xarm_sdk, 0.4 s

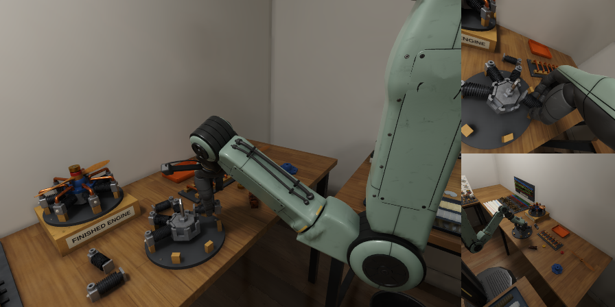R 481 12 98, 0 -1 -100, 78 -63 0, 23, tips 20 33 149, 30 76 150, 9 75 150, -13 51 67. Base. Camera 51 380 475, 62 -68 -38, -75 -66 -5
arm.set_servo_cartesian([481.3, 11.6, 97.7, 180.0, 0.4, 51.3])
arm.set_gripper_position(169)
arm.move_thumb(20.3, 33.3, 148.9)
arm.move_index(30.5, 75.7, 149.6)
arm.move_middle(8.6, 74.7, 150.3)
arm.move_ring(-13.5, 51.0, 67.2)
base.move(0.0, 0.0, 0.0)

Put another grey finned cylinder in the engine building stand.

arm.set_servo_cartesian([481.3, 11.7, 94.6, 180.2, 0.2, 51.4])
arm.set_gripper_position(62)
arm.move_thumb(22.5, 58.7, 140.7)
arm.move_index(28.5, 64.3, 146.0)
arm.move_middle(6.9, 60.5, 144.4)
